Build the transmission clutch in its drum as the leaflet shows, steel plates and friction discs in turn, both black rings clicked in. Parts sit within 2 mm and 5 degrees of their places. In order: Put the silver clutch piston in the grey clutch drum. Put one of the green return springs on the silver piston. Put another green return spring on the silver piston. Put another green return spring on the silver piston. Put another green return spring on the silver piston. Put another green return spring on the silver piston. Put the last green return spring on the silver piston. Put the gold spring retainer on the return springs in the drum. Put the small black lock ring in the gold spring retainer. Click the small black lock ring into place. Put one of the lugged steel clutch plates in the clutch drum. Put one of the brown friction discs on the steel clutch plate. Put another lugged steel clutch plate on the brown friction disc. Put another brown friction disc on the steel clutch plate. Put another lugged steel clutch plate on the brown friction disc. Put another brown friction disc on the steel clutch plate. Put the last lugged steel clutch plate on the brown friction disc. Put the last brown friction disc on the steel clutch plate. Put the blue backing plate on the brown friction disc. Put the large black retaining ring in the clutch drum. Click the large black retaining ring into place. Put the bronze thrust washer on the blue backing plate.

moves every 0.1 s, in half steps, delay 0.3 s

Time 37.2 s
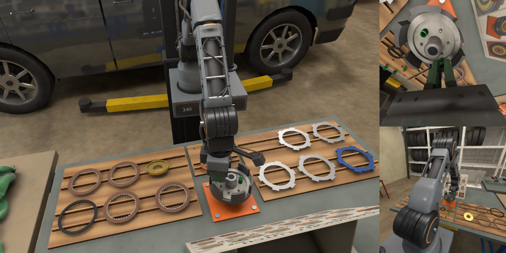C539 R516641369500600500483500402010e508540436

R500516500
hold
hold
hold
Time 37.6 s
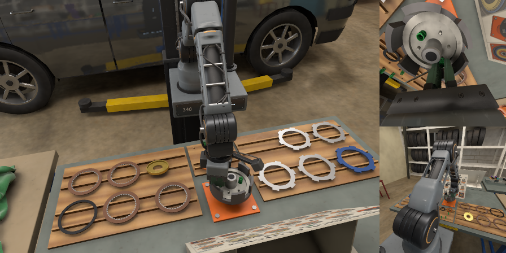C539 R516646369500600500483500402010e508542434

hold
R500500500500500500506
hold
hold
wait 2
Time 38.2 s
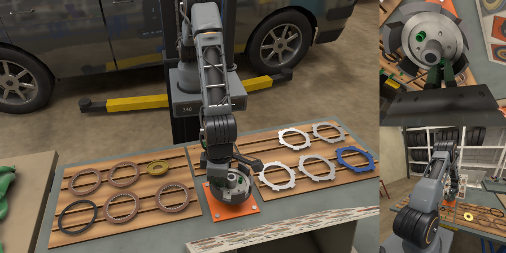C539 R516646369500600500483500402014e508542434

hold
R500490500
R500476500
R501466502
R500460506500502500503
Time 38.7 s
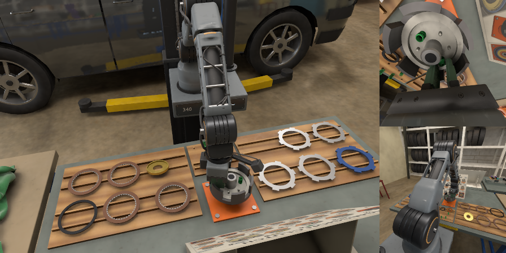C539 R516645369500600500483500402016e508541435

R502466529500510500500
R502476553500522500500
R503488578500530500500
R503498593502536499500
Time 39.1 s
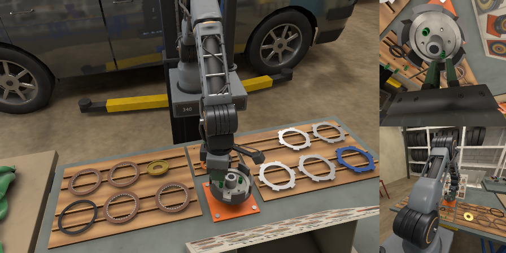C539 R516637371500600500479500402016e508537440

R504504598502538499500
R504510596500536500500
R503522593500536500500
R502536591502538499500
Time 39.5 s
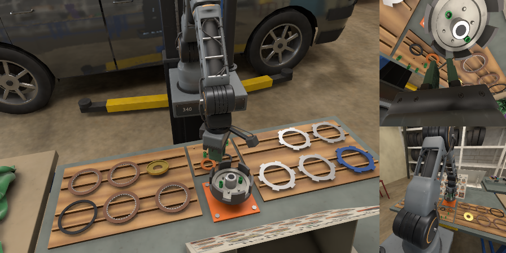C539 R517636391500600500455500411019e508527452

R502548584502538499500
R503554580502536499500
R504556576500536500500
R503552570500536500500
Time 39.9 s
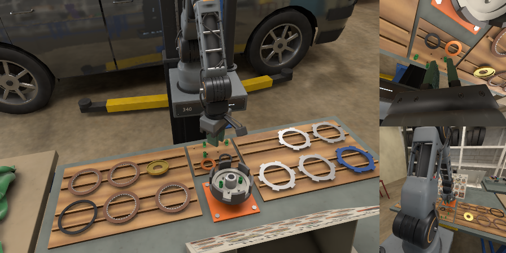C539 R517645413500600500429500430019e508524459

R502538553502532499500
R500522531502526499500
R500512515500516500500
hold
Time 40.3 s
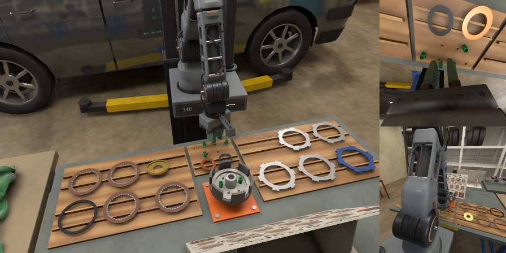C539 R518654425500600500415500448019e510525456

hold
hold
R500508500
R498518501
R500522500
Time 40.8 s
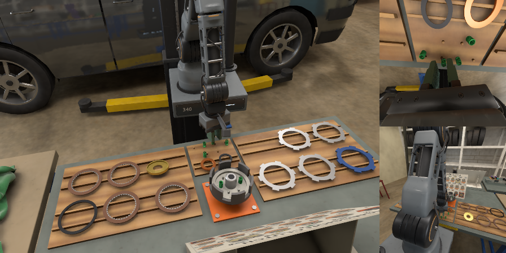C539 R518656427500600500411500454019e511526455

R500520500
hold
hold
R499500498
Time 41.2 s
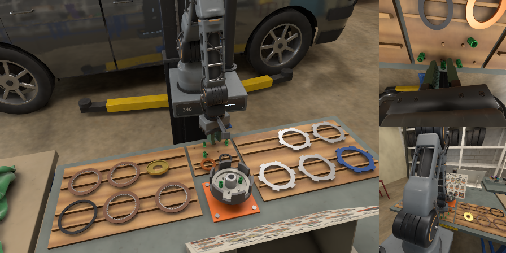C539 R518660427500600500411500454019e512529451

R500500500500498500490
R500500500
R500500500500500500500
hold
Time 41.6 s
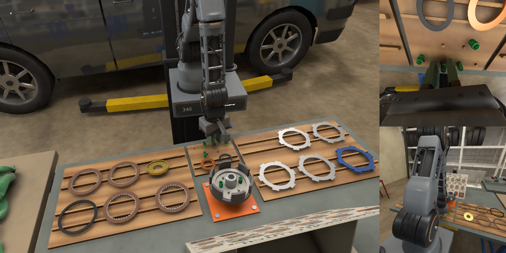C539 R518660427500600500412500453019e512529450

hold
hold
R500500500500500500497
hold
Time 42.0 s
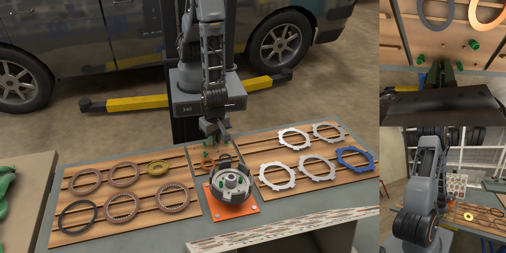C539 R518660427500600500412500453010e512529450

hold
R500490500
R500480500
R500470500
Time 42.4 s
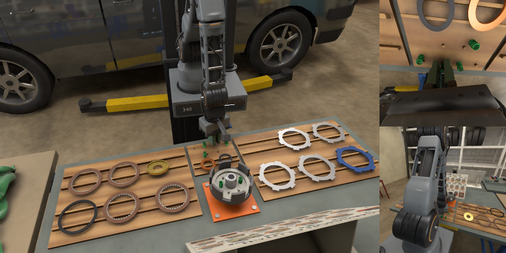C539 R518660427500600500412500453010e512529450

R501462496
R505454474500502500500
R511450449500504500500
R513442428500504500500
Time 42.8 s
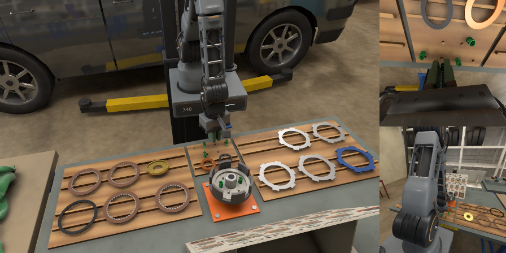C539 R518654427500600500412500453010e510525457

R517434419500504500500
R518436414502506499500
R519444410502506499500
R518458400500506500500
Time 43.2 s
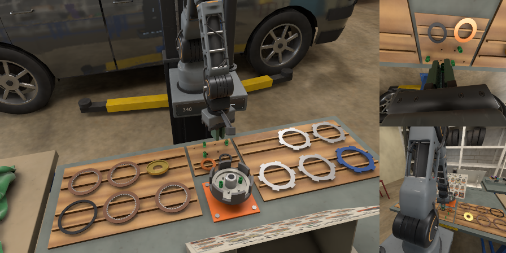C539 R521641412500600500410500456010e509523462

R521474395
R522490392500504500500
R522498392500506500500
R519504395498506501500
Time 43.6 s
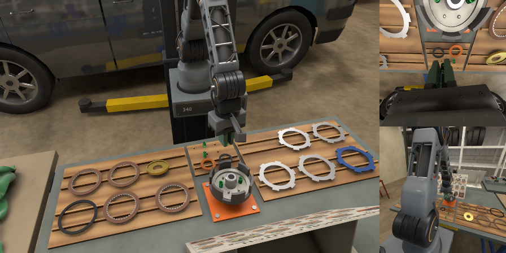C539 R525632391500600501408500460010e511527454

R519510402498506501500
R513518428
R507524459500504500500
R504516484
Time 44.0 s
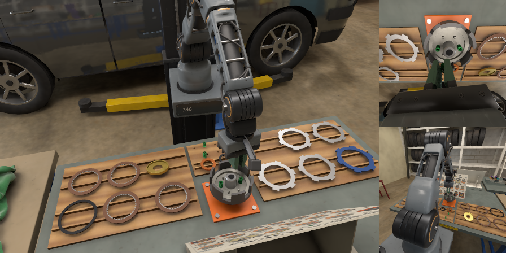C539 R530632368499600501407500464010e514538439

R501506496
R500500500498500499500
hold
hold
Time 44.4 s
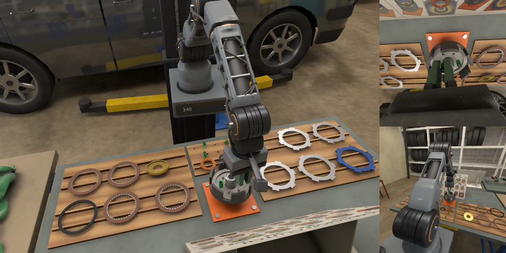C539 R531636363499600501406500466010e515543434

R500514500
R500528500
R500530500
R500526500
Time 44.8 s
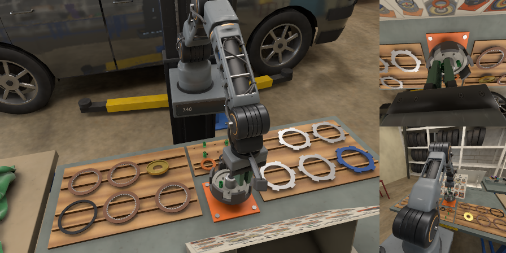C539 R531637363500600500406500466010e515543434

R501522502
R500522500
R500518500
R500514500
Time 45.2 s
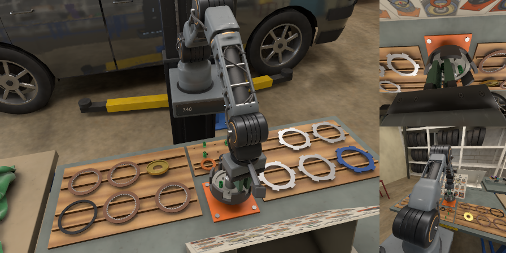C539 R531643363500600501406500466010e515546432

R498508501
hold
R500500500
hold
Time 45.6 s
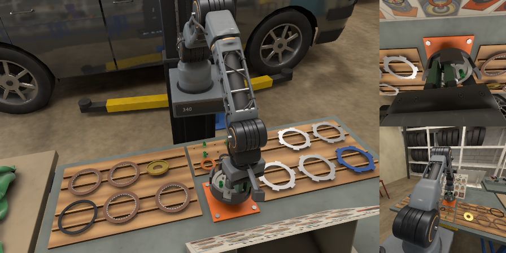C539 R531646363500600500406500466010e516547431

R500500500500500500507
hold
hold
hold
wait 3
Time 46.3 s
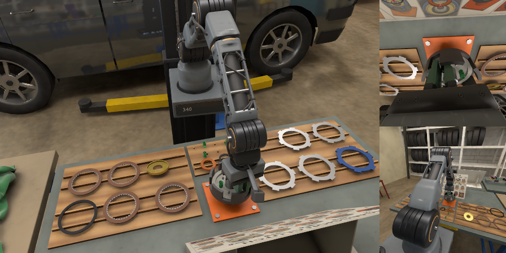C539 R531646363500600500406500466014e515547431

hold
R500488500
R500476500
R500466500
R500460506500500500503
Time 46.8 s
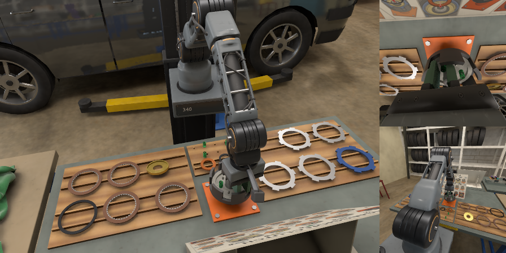C539 R531645363500600500406500466017e515547431

R498464532
R499476565
R500488589
R497498602
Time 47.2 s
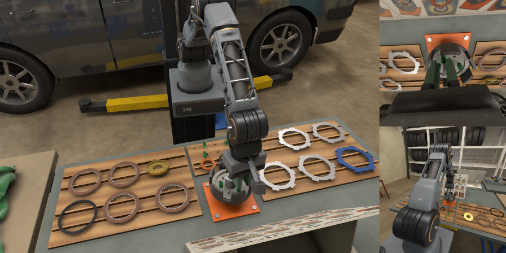C539 R531637366500600500406500466017e515541436

R496502607
R496506607
R498516606
R497528604
